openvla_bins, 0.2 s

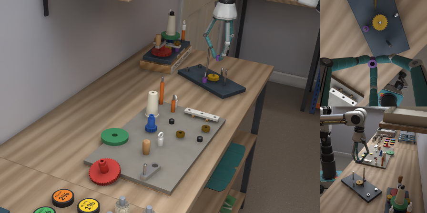R 218 -185 1627, -6 88 47, 96 19 -23, 12, tips 0 -14 199, 9 5 199, -11 6 199. Base. Camera 746, 6 -88 -47

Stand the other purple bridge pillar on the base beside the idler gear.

142 106 156 128 139 134 0 128 128 128 128 128 128 128 128 128 128 128 128
